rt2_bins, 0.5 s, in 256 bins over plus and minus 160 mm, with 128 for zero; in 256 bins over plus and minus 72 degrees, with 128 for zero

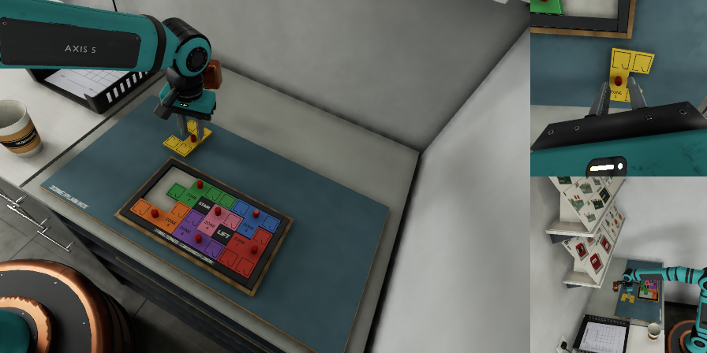R 686 -27 53, 0 0 -100, -50 87 0, 31. Camera 375 -462 614, 49 32 -81, 66 -74 11

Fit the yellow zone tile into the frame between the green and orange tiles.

0 128 128 119 128 128 128 214
